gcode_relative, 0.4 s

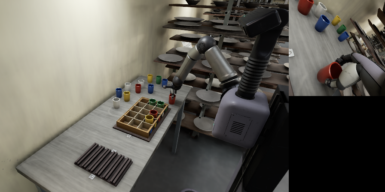R 446 -372 62, 0 0 -100, 39 -92 0, 42, tips 13 11 104, 20 66 106, 5 67 105, -8 34 51. Base. Camera 145 703 696, 38 -77 -50, -89 -46 4

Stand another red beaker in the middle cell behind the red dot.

G91 G1 X0.8 Y1.2 Z47.7 A0.1 B0.0 C0.5 S27.4
M100 (ring) 0.0 1.0 -2.5
